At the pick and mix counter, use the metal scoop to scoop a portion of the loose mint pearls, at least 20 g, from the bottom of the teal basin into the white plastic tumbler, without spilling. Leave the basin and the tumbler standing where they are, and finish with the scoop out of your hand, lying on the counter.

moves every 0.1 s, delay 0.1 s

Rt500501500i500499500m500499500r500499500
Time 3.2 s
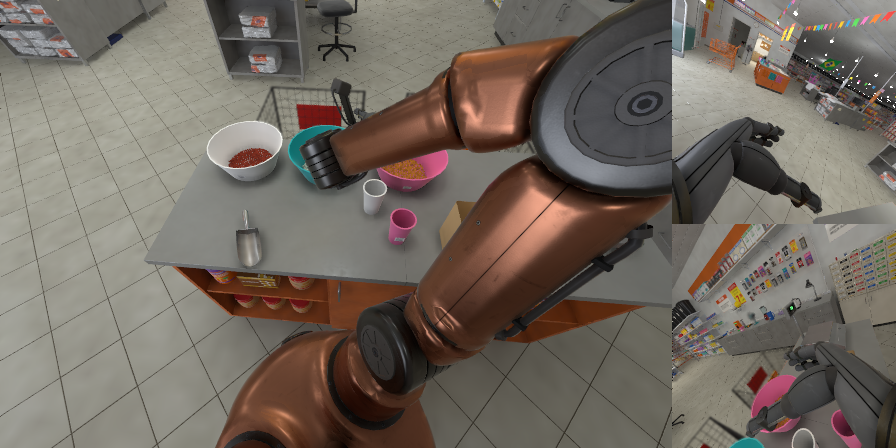C555 R525571369498526597600508500081t513490603i518589604m503590605r489590602e547516285 L342600267502527596600493500081t513510603i518411604m503411605r489410602e410529205

R498501500498499500500t500512501i500488501m500488500r500488500
R495502500496496499500t500511501i500486501
R490504501492492499500t500514501i500487501m500488500r500489500
R485508502488488498500t500504500i500499500m500499500r500494500
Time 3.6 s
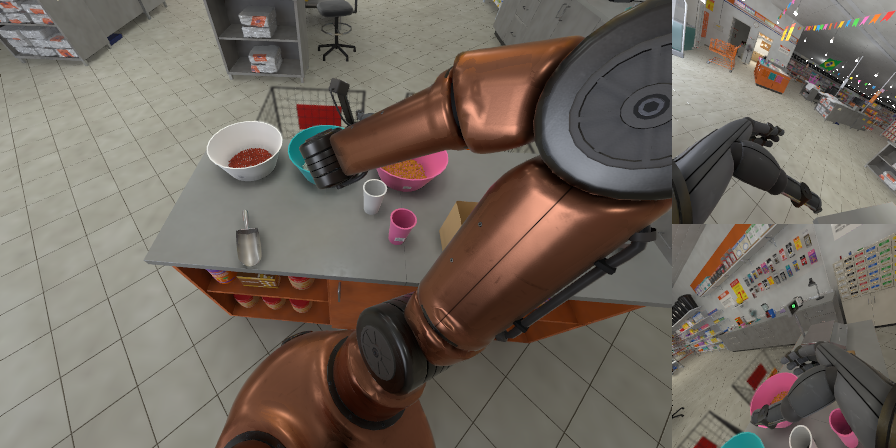C555 R523572369494530595600507504066t513500604i518577605m503579605r489579602e547516285 L342600267501527596600493500081t513510603i518411604m503411605r489410602e410529205

R479511504486483497500t500516500i500493500m500496500r500495500
R474514505484479495500t500504500i500499500m500498500
R471515505483477494500t501517499i500490500m500493500
R470517505485475494500t500496500i500501500m500497500
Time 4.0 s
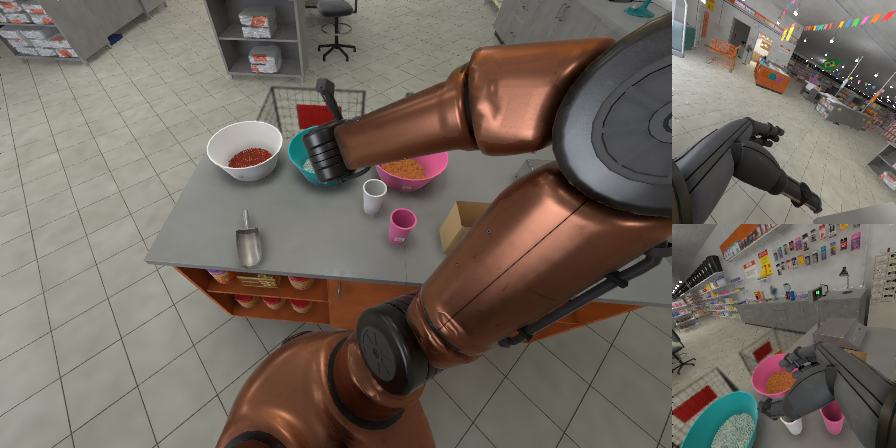C555 R512579370473551581596505529051t513510605i518572606m503575605r490574602e548516282 L342600267501527596600493500081t513510603i518411604m503411605r489410602e410529205

R470518505487474493500
R469519506489473492500
R468520506491472492500
R468521506493472492500
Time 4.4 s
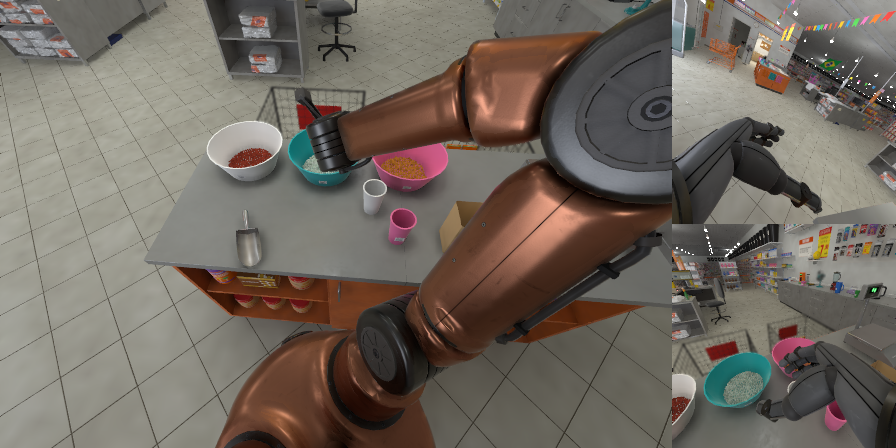C555 R498587371452569555577504563052t512507605i518572606m503573605r490574602e548516284 L342600267501527596600493500081t513510603i518411604m503411605r489410602e410529205

R469522506495472492500
R468523506496471492500
R468523506497471492500
R469523505499471492500
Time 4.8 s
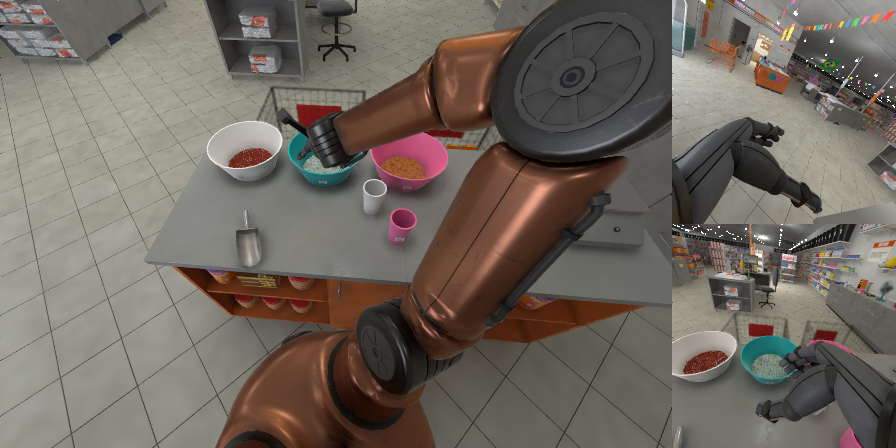C555 R483598373443578526544502590053t512507605i518573606m503573605r490574602e544517293 L342600267501527596600493500081t513510603i518411604m503411605r489410602e410529205

R470524505501472492500
R470525505502472492500
R470525505503472493500
R471526504504471494500
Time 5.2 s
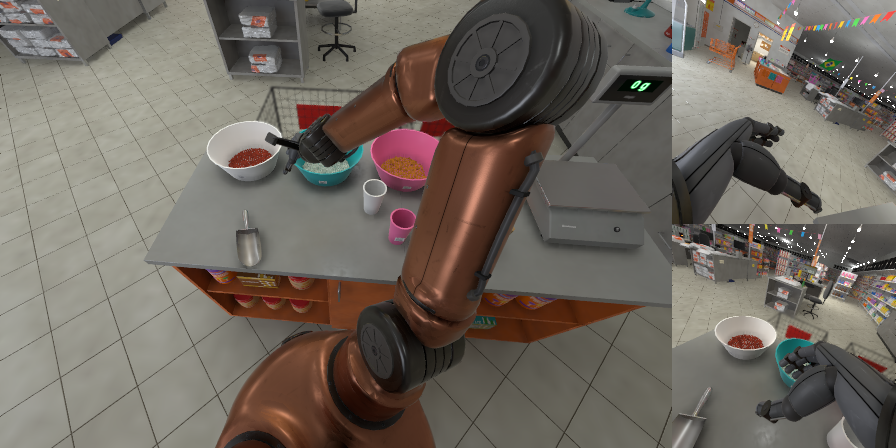C555 R470609374447585503502498600053t512507605i518573606m503573605r490574602e538521305 L342600267501527596600493500081t513510603i518411604m503411605r489410602e410529205

R472527504505471494500
R473526504506471494500
R473526504506472495500
R474528504507472496500
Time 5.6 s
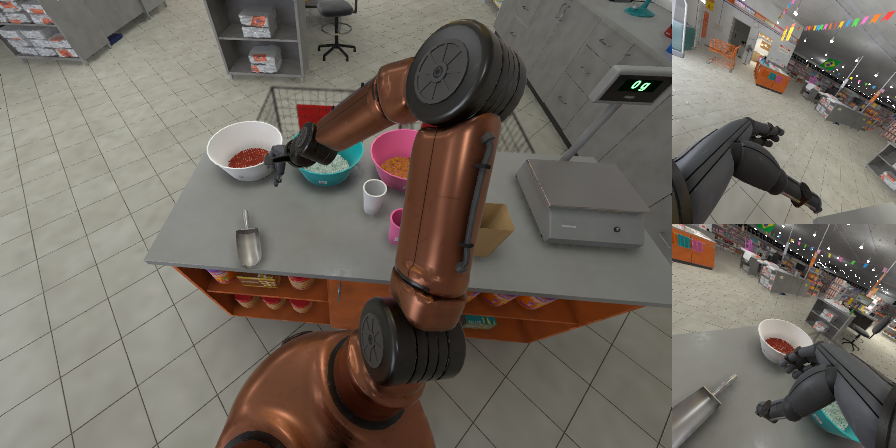C555 R457621376458590488458493591053t512507605i518573606m503573605r490574602e536532321 L342600267501527596600493500081t513510603i518411604m503411605r489410602e410529205

R475529503507471497500
R476529503507471497500
R477530503507472498500
R477532502508472499500
